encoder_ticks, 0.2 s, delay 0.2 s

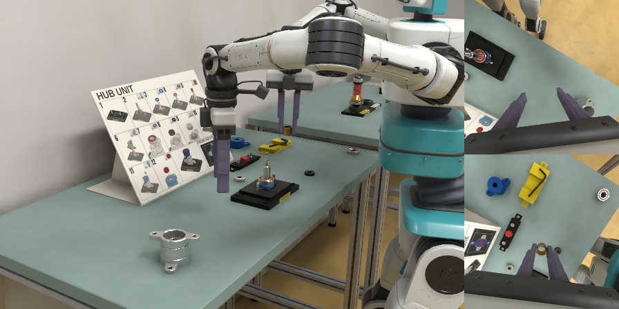R joints 111 38 -110 116 -78 78 -19, 391 -144 122, 0 -1 -100, -100 -4 0, 27. L joints 115 53 -120 100 103 -78 62, 469 294 115, 0 -1 -100, -35 94 -1, 80. Torso joints 383. Base. Camera 182 1353 531, 23 -92 -31, -97 -25 2
3310,2483,802,3371,1160,2937,1837,27,3352,2649,684,3183,3225,1161,2755,80,383,0,0,2048

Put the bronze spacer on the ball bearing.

3289,2253,859,3226,1204,2938,1923,1,3311,2715,675,3009,3208,1153,2515,80,383,0,0,2048
